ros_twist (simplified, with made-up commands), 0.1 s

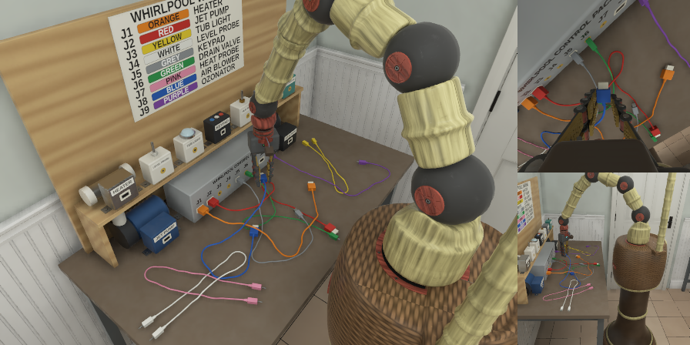R 520 -310 962, 0 1 -100, -79 -61 -1, 26. Base. Camera 147 568 1777, 31 -70 -64, -92 -40 -1

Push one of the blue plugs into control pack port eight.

twist: {linear: {x: -0.028, y: -0.221, z: -0.045}, angular: {x: -0.02, y: -0.02, z: 1.20}}
gripper: {position: 0.000}
cmd_vel: {linear: {x: 0.000, y: 0.000}, angular: {z: 0.00}}
